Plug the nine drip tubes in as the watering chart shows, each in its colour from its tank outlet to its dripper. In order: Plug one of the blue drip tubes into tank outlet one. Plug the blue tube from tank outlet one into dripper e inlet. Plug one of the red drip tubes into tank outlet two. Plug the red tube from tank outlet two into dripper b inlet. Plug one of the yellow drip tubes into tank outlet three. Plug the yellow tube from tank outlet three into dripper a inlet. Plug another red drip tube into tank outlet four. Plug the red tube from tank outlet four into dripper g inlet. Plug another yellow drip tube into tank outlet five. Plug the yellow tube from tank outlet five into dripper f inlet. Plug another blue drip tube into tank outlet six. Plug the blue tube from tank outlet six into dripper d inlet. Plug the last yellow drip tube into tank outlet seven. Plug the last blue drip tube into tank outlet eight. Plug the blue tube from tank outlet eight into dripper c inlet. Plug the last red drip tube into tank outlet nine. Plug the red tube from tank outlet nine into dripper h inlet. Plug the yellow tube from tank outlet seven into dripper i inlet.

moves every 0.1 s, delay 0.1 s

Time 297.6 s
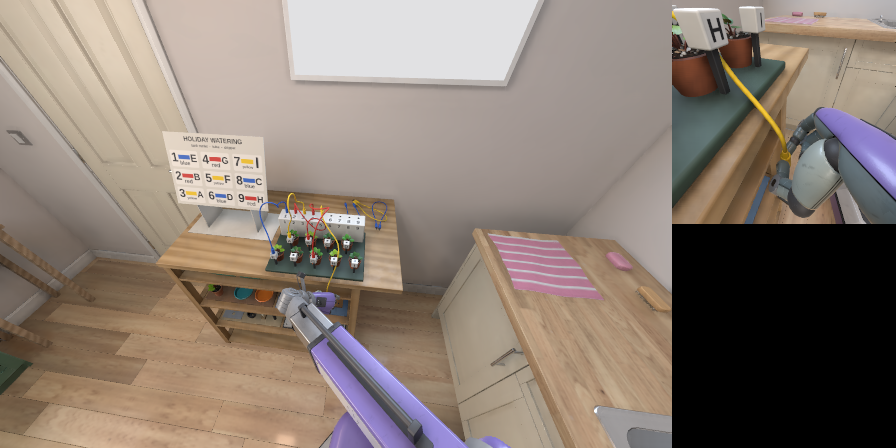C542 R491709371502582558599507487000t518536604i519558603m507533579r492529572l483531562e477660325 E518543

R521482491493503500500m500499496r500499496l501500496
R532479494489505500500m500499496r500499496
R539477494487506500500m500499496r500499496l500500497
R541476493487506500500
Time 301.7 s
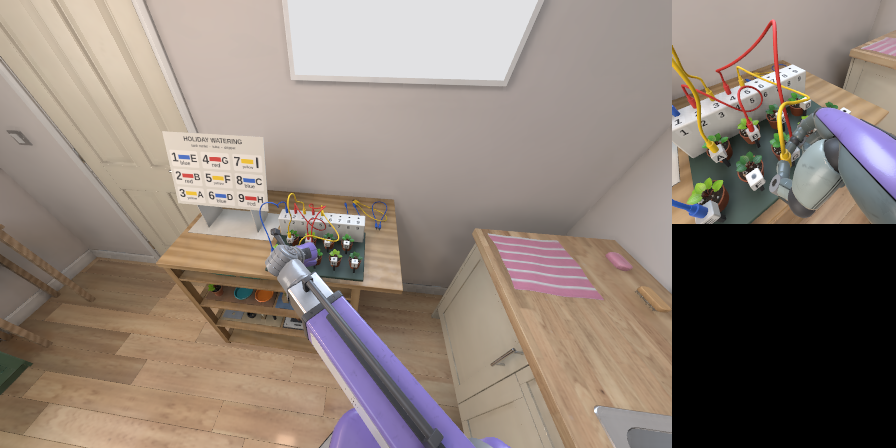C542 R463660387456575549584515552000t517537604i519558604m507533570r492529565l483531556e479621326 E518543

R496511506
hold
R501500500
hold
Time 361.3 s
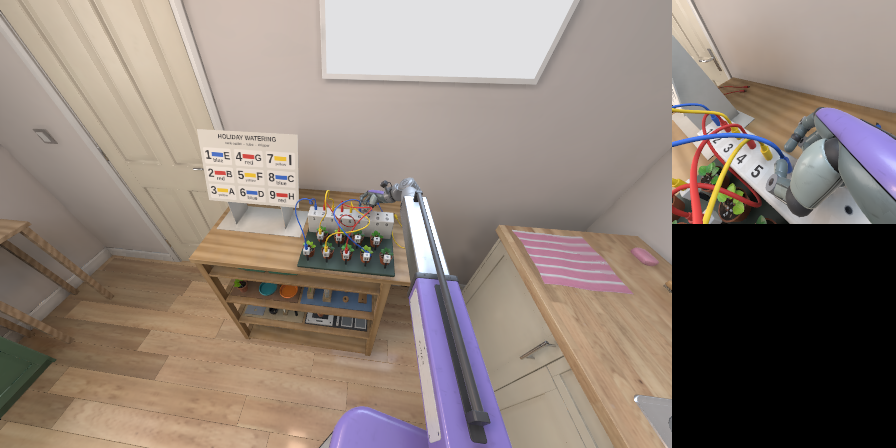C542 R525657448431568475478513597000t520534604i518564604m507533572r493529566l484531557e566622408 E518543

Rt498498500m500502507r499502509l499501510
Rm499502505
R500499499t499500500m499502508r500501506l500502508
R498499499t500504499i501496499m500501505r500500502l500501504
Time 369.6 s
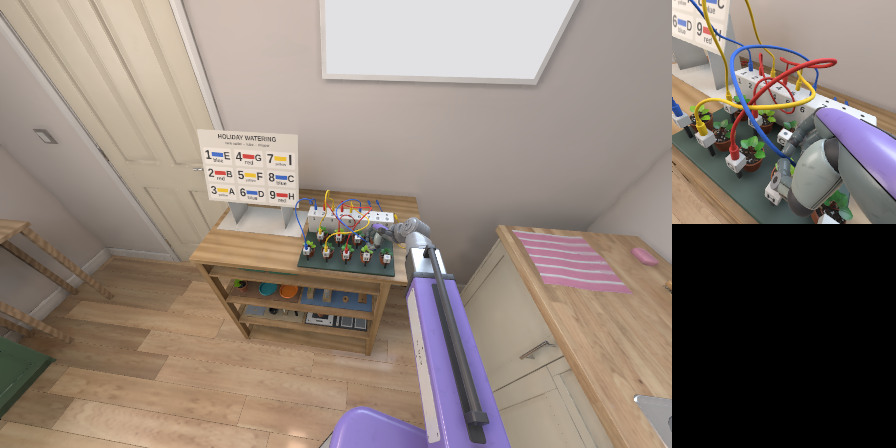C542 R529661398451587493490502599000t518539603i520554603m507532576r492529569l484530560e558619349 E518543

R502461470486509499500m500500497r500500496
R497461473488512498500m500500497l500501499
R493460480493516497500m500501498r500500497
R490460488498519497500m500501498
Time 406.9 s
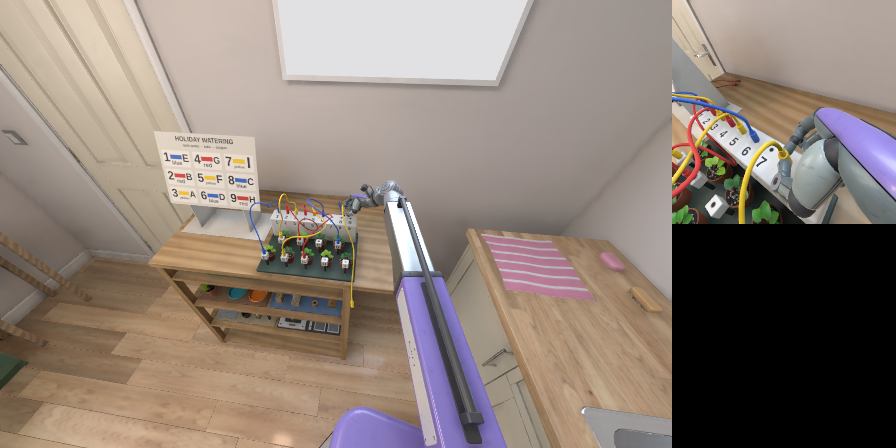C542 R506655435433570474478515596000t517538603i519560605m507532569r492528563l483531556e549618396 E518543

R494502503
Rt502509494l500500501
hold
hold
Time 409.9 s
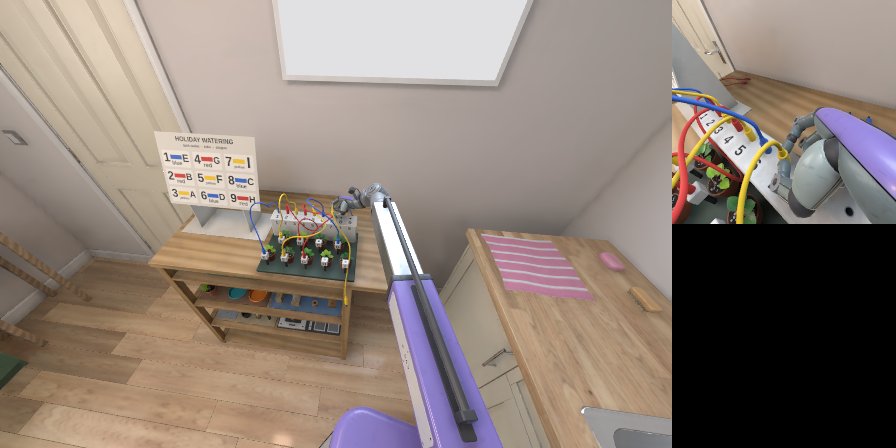C542 R494661440433568469472515595000t517538603i520559604m507532570r492528563l483531556e540625404 E518543

hold
R501500499
R501501499
R501502499
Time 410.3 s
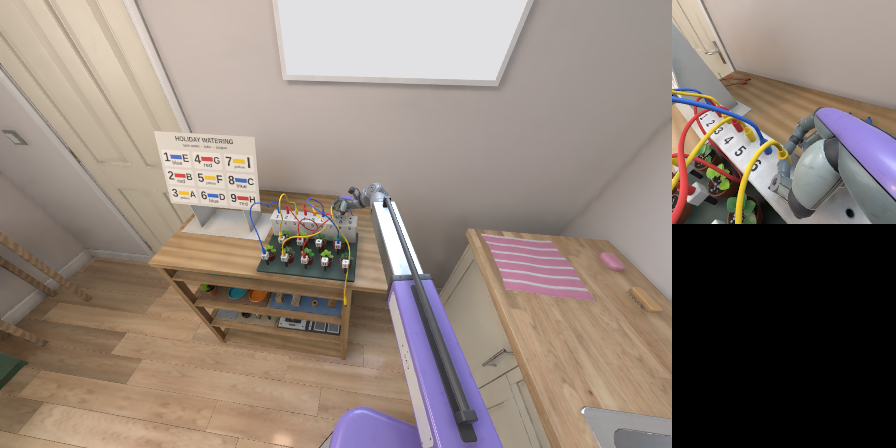C542 R494661440433568469472515595000t517537603i519559604m507532570r492528563l483531556e540625404 E518543

R501503499
hold
hold
R500504499
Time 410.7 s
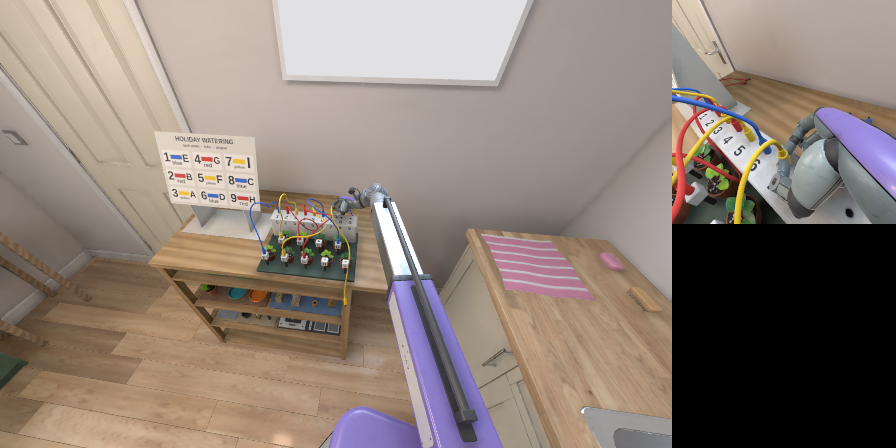C542 R495661441433568470472514595000t518537603i519559603m507532570r492528563l483531556e540625405 E518543

R500506499t503524480i504480484
R500508498t503525479i504479483
R500509498t503527478i505477482
R500511499
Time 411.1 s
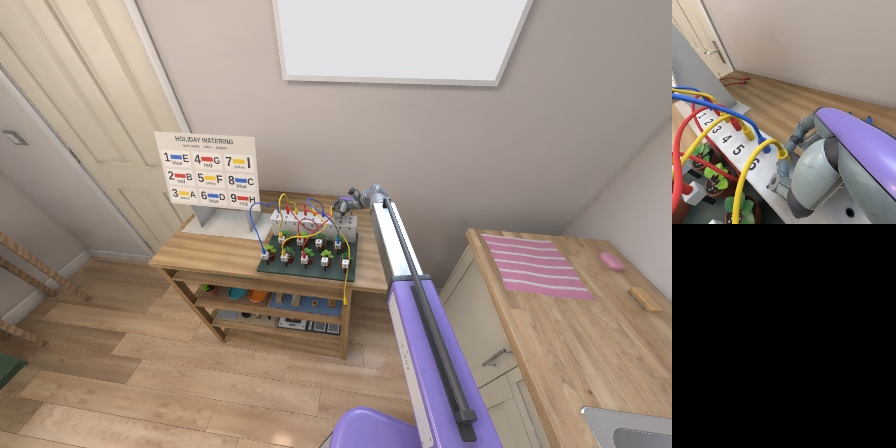C542 R494662441433568470472514595000t519537603i520559603m507532570r492528563l483531556e540626405 E518543

R500512499
Rt503526479i505477480
R500509498t502521485i504481486
R500502498t500508496i501493496r499500500l500500501
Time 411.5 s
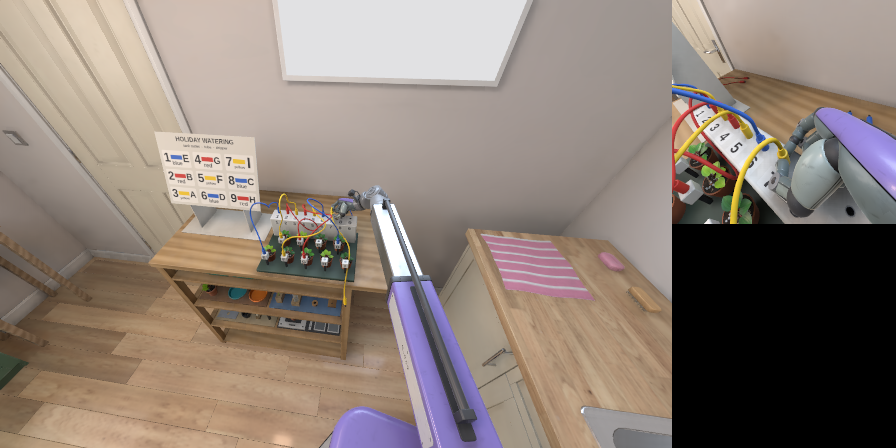C542 R495664441433568470471514595000t519537604i519558603m507532570r492528563l483531555e540628405 E518543

R500497498t499500500i500501500r499500500
R500495498t500499500r500500499
R500495499t500499500i500501500r501500500
R500491499t501499500
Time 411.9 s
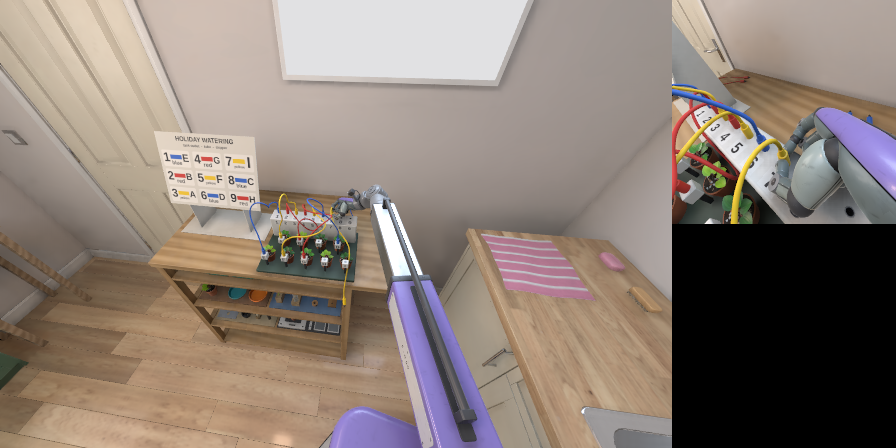C542 R495663440434568469472515595000t518536604i519561604m507532570r492528563l483531556e540626404 E518543

R501487498t501497500i500502500
R501484498t501496500i500503500
R501485499t500497499r499500499
R501489499t499499499m500501507r499500503l500500502
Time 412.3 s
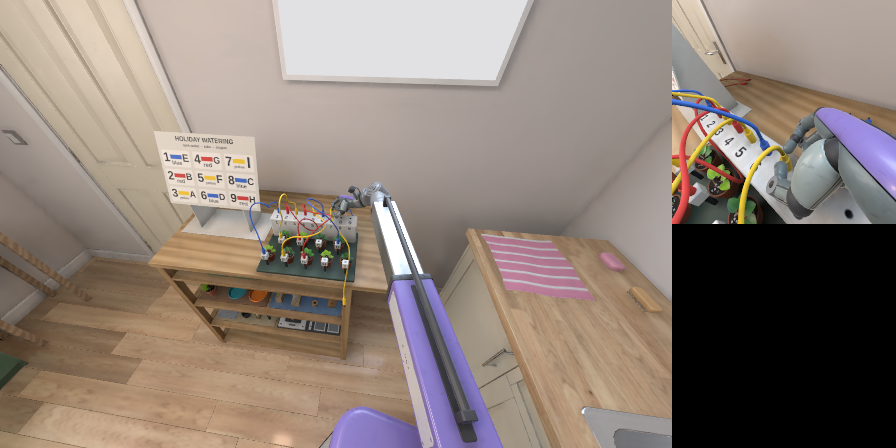C542 R495659440433568469472515595000t519533604i519562604m507532570r493528564l483531556e540623404 E518543

Ri499500501m499502509r499501509l500500509
Rt499500500m499502509r499501507l500501511
Rm499503509r499501505l500500505
Rm500502507r500501503l500500502
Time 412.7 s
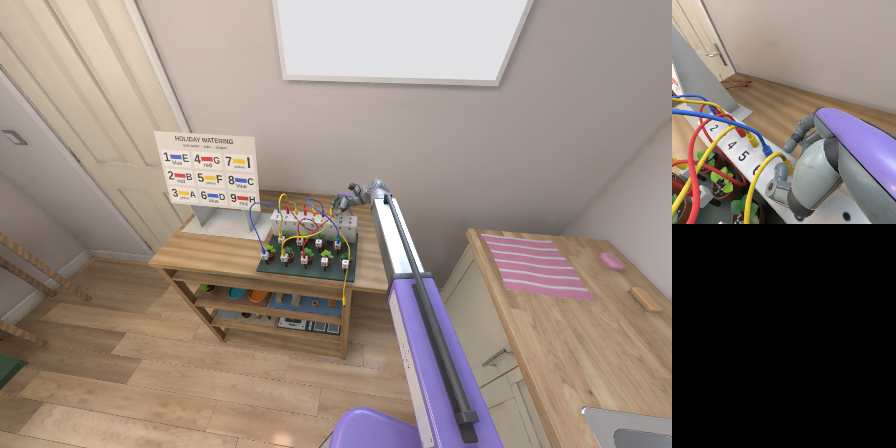C542 R495657440433568469472515595001t518532604i518564604m506534578r492529571l483531563e540621404 E518543

R503499500t499498500i499502500m500501505r500501503l500501502
R509499501m500501503r500501503l500501502
R516497503i500502500m500501502r500501503l500501502
R523494505r500501503l500501505
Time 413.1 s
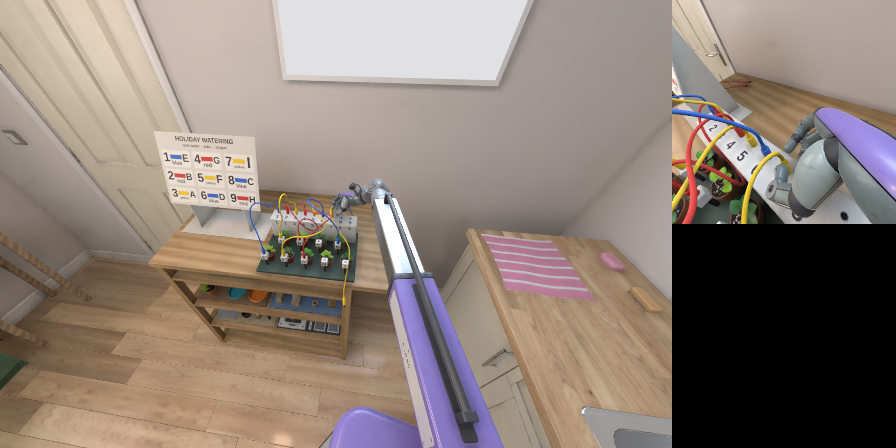C542 R496657441433568469472515595005t517531604i518565605m506535585r492530575l482532566e541621405 E518543

R527483507
R528466507
R524458507504498499500l500500501
R517462506509494496500
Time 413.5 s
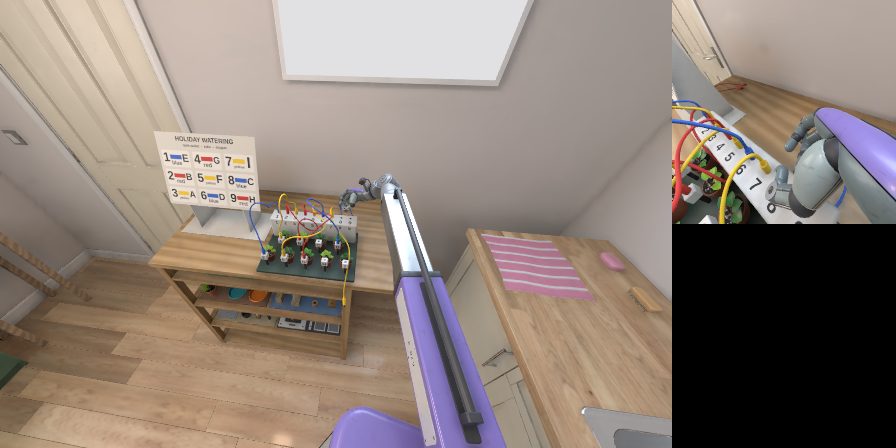C542 R505651444433568469472515595006t517530604i518566605m506536586r492531579l482533570e549616407 E518543

R509476505514491494500
R504489504516490493500
R500496503517490493500
R499499503517490493500
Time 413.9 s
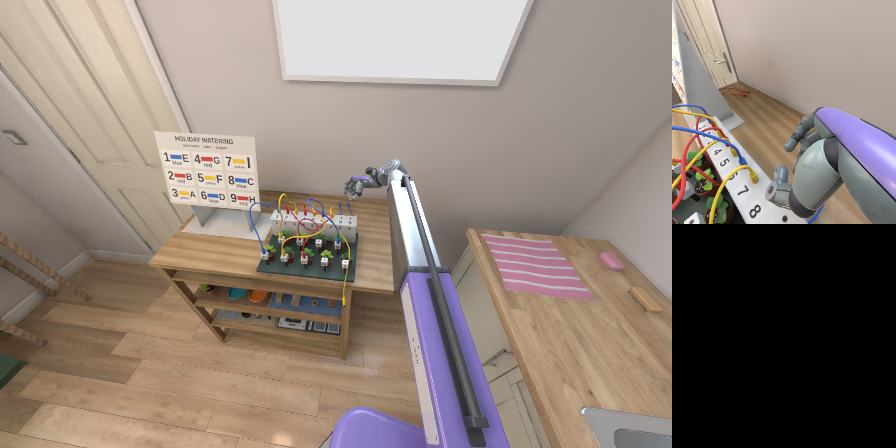C542 R510641447443578476461500592006t517530604i518566605m506536586r492531579l482532570e552606409 E518543

R499500502517489493500
R500500502517489494500
R500500502517489493500
R500500503518490493500
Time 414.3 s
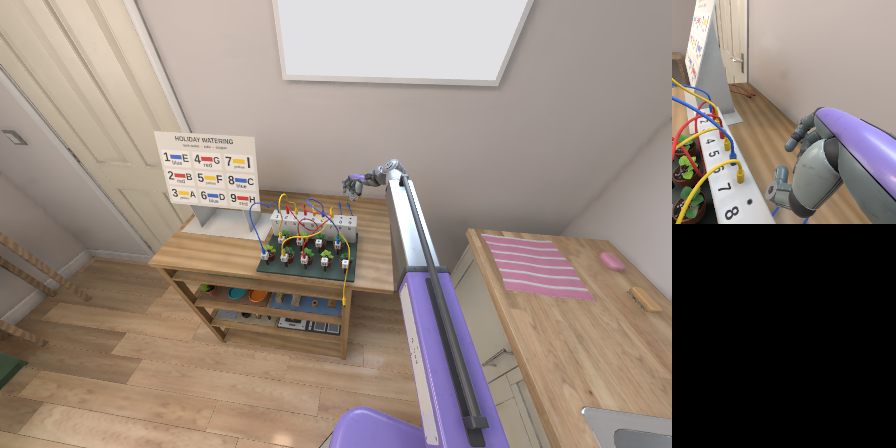C542 R510642448452587486449485585006t517530604i518566605m506536586r492531579l482532570e551606408 E518543

R500500502518490493500
R500500502517490493500
R500500502517490493500
R499501502517490493500
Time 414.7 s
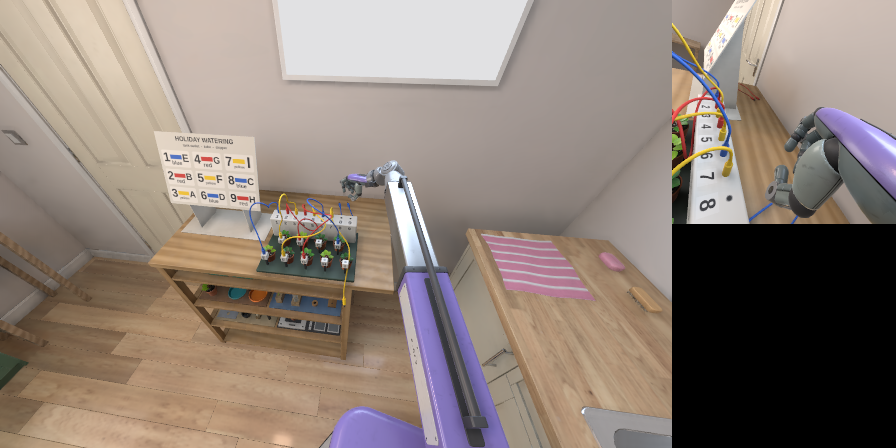C542 R510642450462592502436472571006t517530604i518566605m506536586r492531579l482532570e550606407 E518543

R500501502517489493500
R500500502517489493500
R500500502517490493500
R500501502517490493500
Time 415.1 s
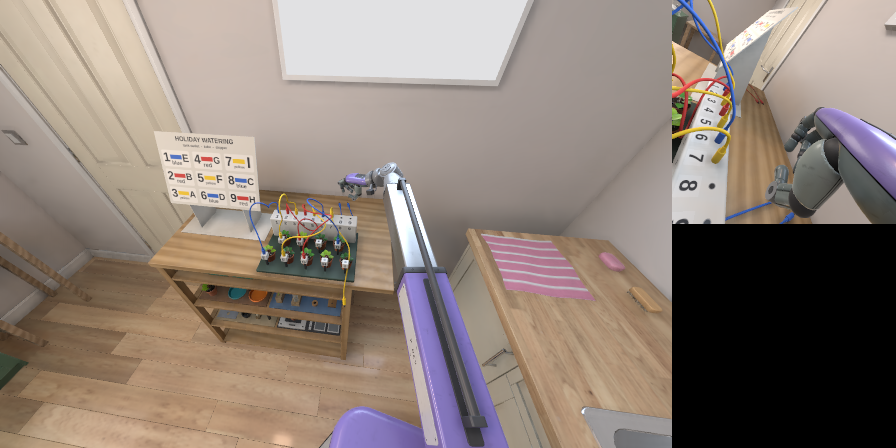C542 R510643453470594518423465553006t517530604i518566605m506536586r492531579l482532570e549608406 E518543

R500501501515491494500
R501501501513492495500
R501500500509495497500
hold
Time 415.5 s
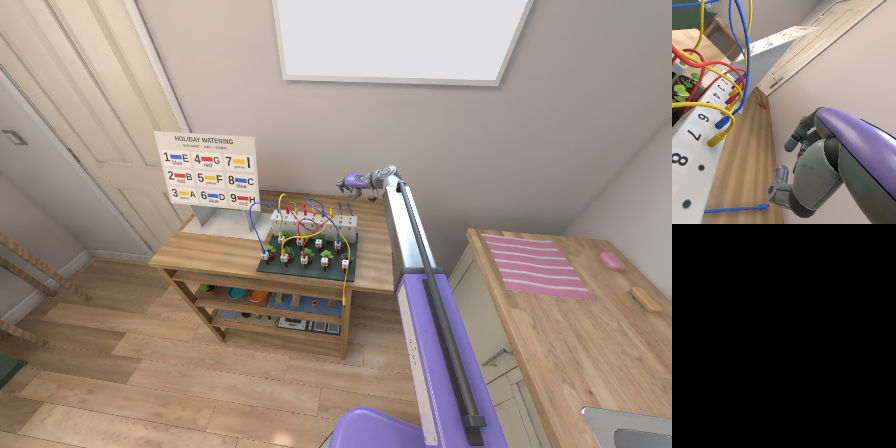C542 R510644454475590536414463534006t517530604i518566605m506536586r492531579l482532570e549610405 E518543

hold
hold
B503501500
B512502500
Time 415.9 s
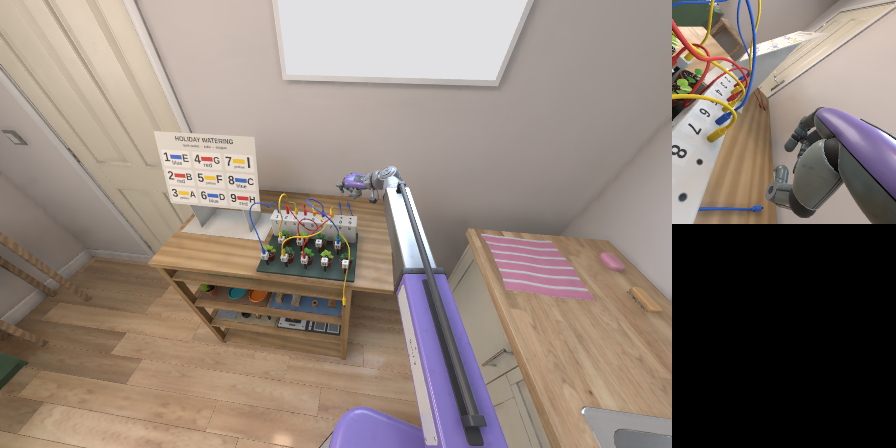C542 R510644455475589537413462532006t517530604i518566605m506536586r492531579l482532570e549610405 E518543

B525504500
B537506500
B546508500
B550508500
